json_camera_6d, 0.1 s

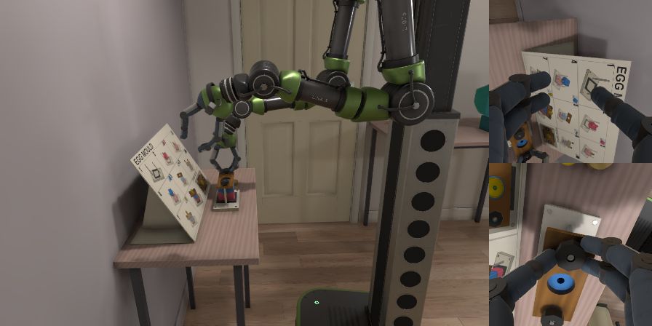R -69 23 1244, 5 94 34, 95 -15 28, 21, tips 0 -20 145, 12 18 146, -12 16 146. L -129 -60 853, -52 78 34, -84 -54 -3, 39, tips 0 29 146, 12 -27 147, -12 -27 147. Camera 1362, -4 -94 -35
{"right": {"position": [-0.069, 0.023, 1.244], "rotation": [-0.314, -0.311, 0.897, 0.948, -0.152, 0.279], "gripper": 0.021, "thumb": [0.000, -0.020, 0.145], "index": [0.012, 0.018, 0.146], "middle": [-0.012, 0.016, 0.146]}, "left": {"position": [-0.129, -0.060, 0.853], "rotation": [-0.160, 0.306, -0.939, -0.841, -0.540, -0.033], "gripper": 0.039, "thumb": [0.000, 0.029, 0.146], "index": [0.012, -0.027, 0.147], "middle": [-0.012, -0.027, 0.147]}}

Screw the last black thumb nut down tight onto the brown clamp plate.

{"right": {"position": [-0.068, 0.020, 1.245], "rotation": [-0.481, -0.286, 0.829, 0.875, -0.204, 0.438], "gripper": 0.024, "thumb": [0.000, -0.022, 0.144], "index": [0.012, 0.020, 0.145], "middle": [-0.012, 0.019, 0.145]}, "left": {"position": [-0.129, -0.060, 0.853], "rotation": [-0.159, 0.306, -0.939, -0.841, -0.540, -0.033], "gripper": 0.039, "thumb": [0.000, 0.029, 0.146], "index": [0.012, -0.028, 0.147], "middle": [-0.012, -0.028, 0.147]}}
